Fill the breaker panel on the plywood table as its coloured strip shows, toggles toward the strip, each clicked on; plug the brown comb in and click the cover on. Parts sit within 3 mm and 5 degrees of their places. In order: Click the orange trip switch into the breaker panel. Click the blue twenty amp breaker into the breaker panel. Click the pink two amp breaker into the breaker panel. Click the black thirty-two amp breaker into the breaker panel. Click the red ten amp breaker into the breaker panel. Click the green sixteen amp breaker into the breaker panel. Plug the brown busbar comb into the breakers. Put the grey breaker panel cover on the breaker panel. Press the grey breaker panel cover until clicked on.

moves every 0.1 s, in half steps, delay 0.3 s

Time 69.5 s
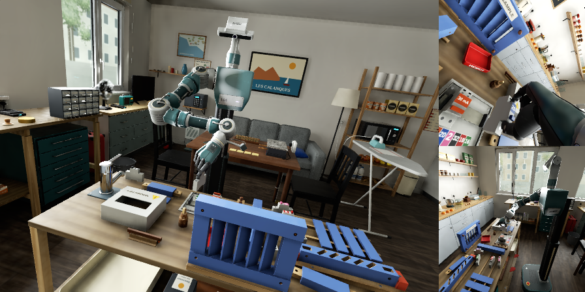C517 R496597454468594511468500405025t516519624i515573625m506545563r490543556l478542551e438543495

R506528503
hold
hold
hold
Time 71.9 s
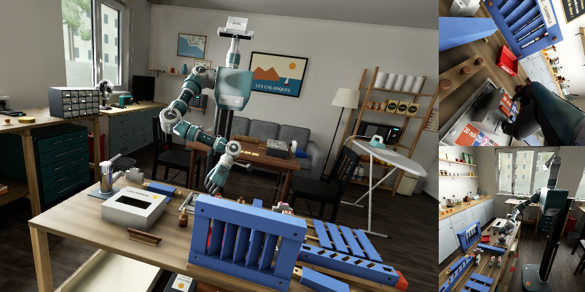C517 R507620454467594508480501402025t515519624i514573625m506545563r490543556l478542551e450553496

R496500503495500477500
R496500503493500473500e453496518
R496502503493500473500t500517497i503483496
R496502503495500473500
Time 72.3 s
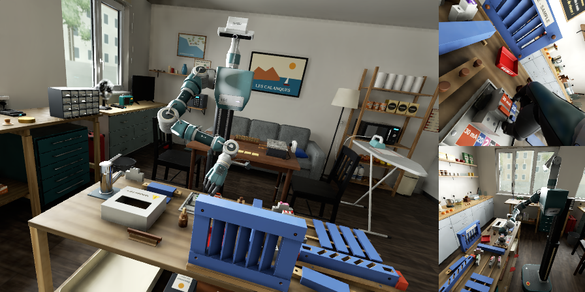C517 R507620454474596507480501402025t515519624i514573625m506545563r490543556l478542551e447553498

R496502503496500471500
R498502504497500479500
R500502502497500490500
hold
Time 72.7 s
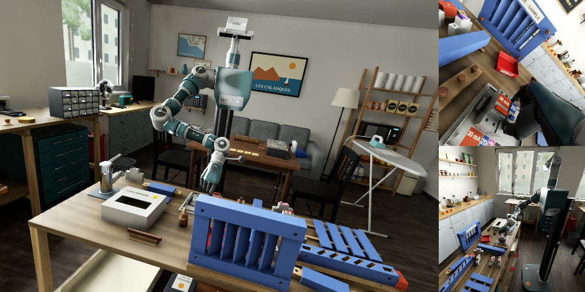C517 R507620454493600503480501402025t514518624i515573625m506545563r490543556l478542551e438552502

hold
R502502502
hold
hold
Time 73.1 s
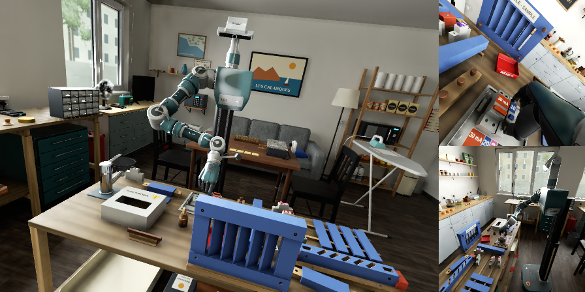C517 R506620454500600501480502402026t514518624i515573625m506545563r490543556l478542551e434552505

R504502502500502504500
R505504505499506506500
R505510505
R503520504
R501530504
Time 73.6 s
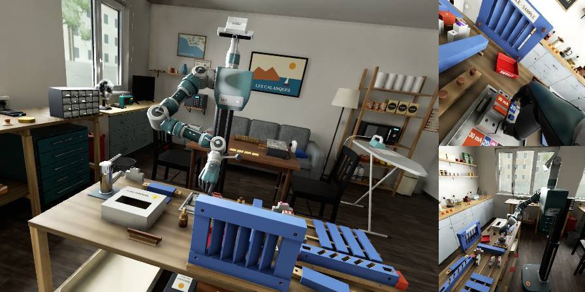C517 R507620454499600501479501402026t514518624i515573625m506545563r490543556l478542551e435552504

R501538504e506506503
R499538506t503518497
R499534506
R499518506
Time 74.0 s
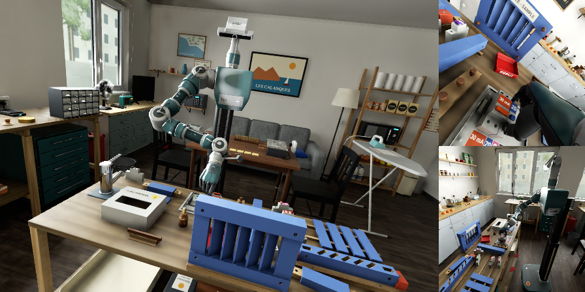C517 R507621454498600500477500403026t513518624i515572624m506545563r490543556l478542551e436553504

R499502506
R500496504
R501496504
hold
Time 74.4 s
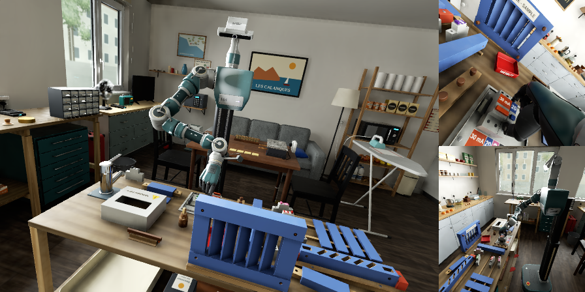C517 R507621454498600501477501403026t513518624i515572624m506545563r490543556l478542551e436553504

Rt501514498i501487498
Rt500504499i500495499
Rt500499500i500499500
Rt500498500i500501500
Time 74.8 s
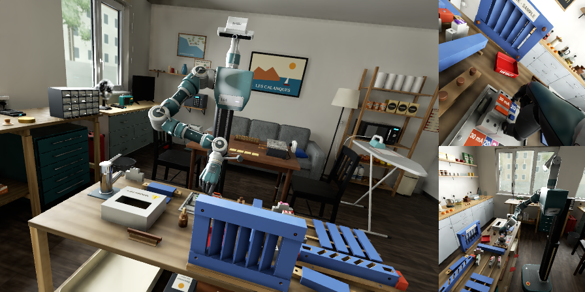C517 R507620454498600501477501403026t514518624i515573625m506545563r490543556l478542551e436553504

Rt500498500
Rt500497500i500502500
Rt500496500i500503500
Rt500497500
Ri500502500m500499502r500499502l500499501
Rt501500500i500502500m500499506l501498503
Rr500498506l501497504
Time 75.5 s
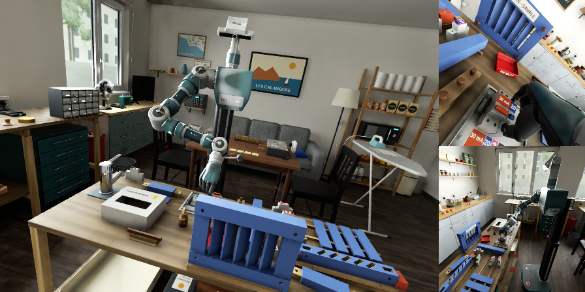C517 R507620454498600501478501403032t514514624i515576625m506545563r490543556l478542551e436553504

Ri500502500m500500506r500499504l501499505
Rm500500505
Rm500500505r500500502l500500503
Rr500500502
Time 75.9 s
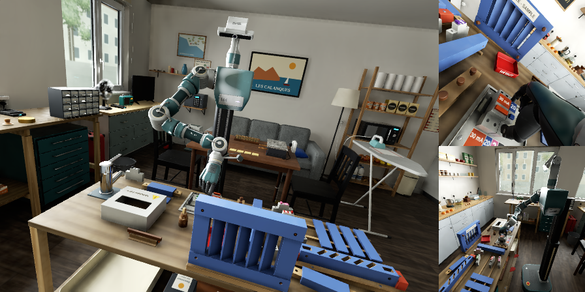C517 R507620454498600501477501403034t514513624i515579625m506544568r490541559l479540554e436553504

R502494502t500498500i500503500r500500502l500500502
R502472502t500494500i500506500r500500502
R506446503500498500500
R524436505500486504500t501496500r500499501e499474478
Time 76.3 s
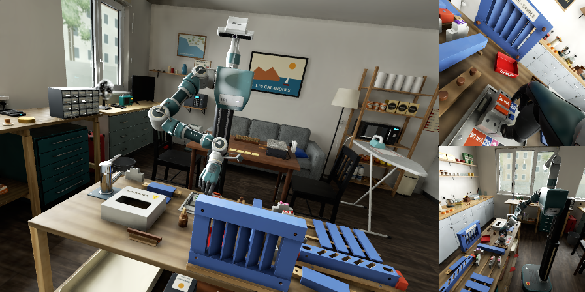C517 R507620454498600501477501403034t514513624i515580625m506544574r490541563l479539558e436553504

R544440505501474506500r500499501e510472469
R558456505501468506500e520478468
R560476507501464506500
R562488508499462506500
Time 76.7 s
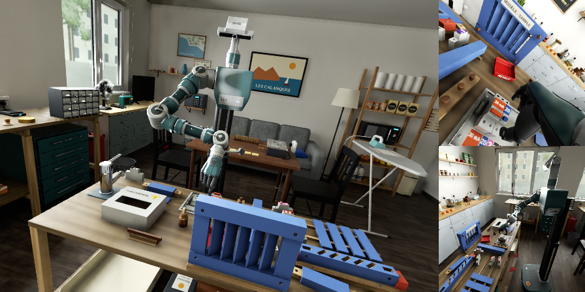C517 R508611454497600501481500402042t514507624i515586625m506544574r490541565l478539559e435550502

R562494508499462508500
R562496508499462508500
R562498508497462506500
R562500508497462506500e531486478
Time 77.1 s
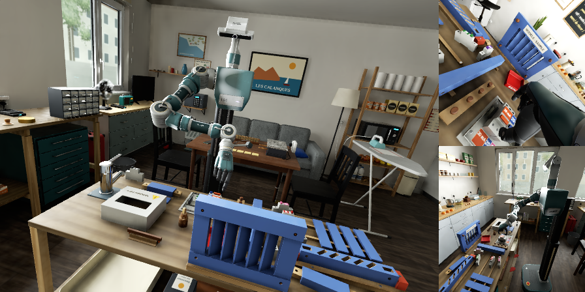C517 R520605455492600500507501400043t515507624i515586625m506544574r490540566l479539559e440546496

R562500508497462506500e533484476
R562500508497462506500
R562500508497462506500
R562498508495464505500
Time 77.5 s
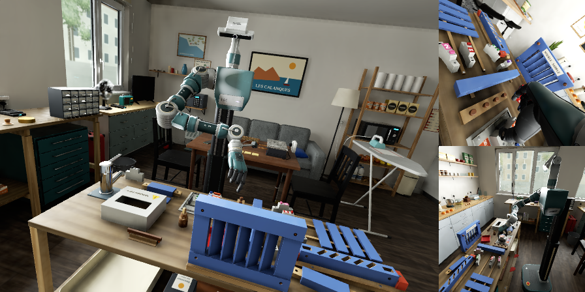C517 R533604456488599496535500406043t515507624i515586625m506544574r490540566l479539559e447545491

R560498507496464503500
R559500509496462503500e534484484
R559500509495462505500e538480483
R561500510495462505500e540482485
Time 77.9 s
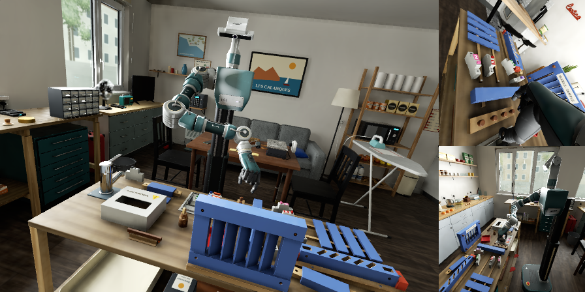C517 R545604457485598490559500419043t515507624i515586625m506544574r490540566l479539559e455542487

R562500508496462503500e540484487
R560500507494462501500e538482487
R557498509494462501500
R557498509494462501500
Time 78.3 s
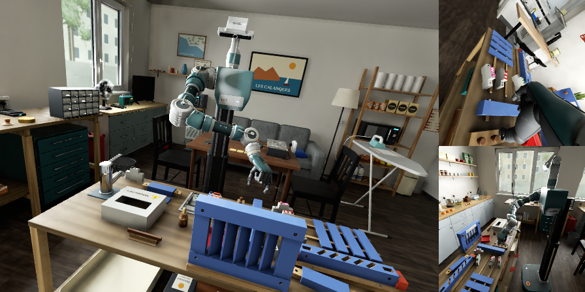C517 R558604458485597482579501439043t515507624i515586625m506544574r490540566l479539559e464539484

R560500507494464501500
R560502507494464501500
R557504509494462501500e542492499
R558506507492462501500e541508507
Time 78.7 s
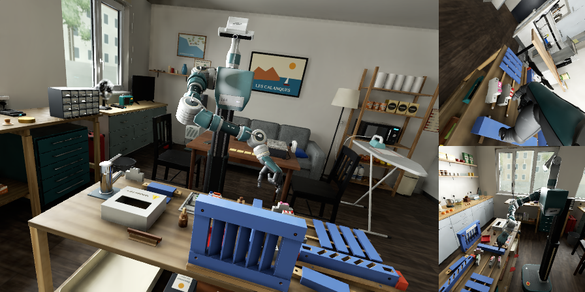C517 R570604459490596475593500464043t515507624i515586625m506544574r490540566l479539559e472535481

R554508507494464501500e539520513
R539510507496474500500e529520514
R524512505496484500500e519516510
R510508503498492500500
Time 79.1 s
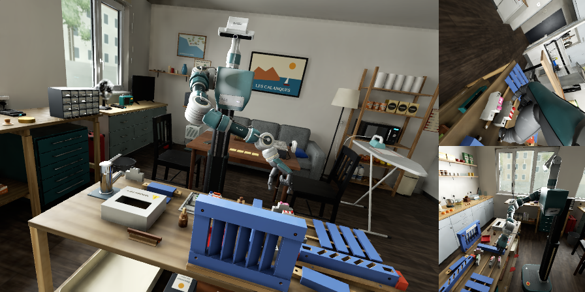C517 R583605460497595468600500490043t515507624i515586625m506544574r490540566l479539559e482534481

hold
hold
hold
hold
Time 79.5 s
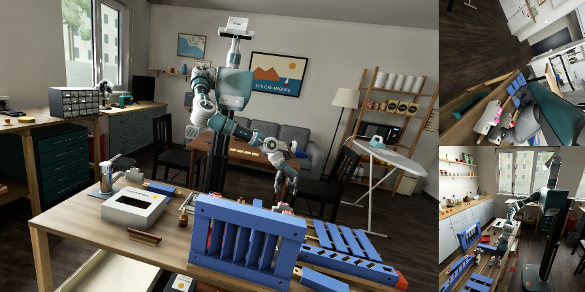C517 R589607461501594466600501504043t515507624i515586625m506544574r490540566l479539559e487537483

hold
hold
R500500504
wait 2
R500500502
hold
R500504500
R497524494e500528514
R496546485e502550529
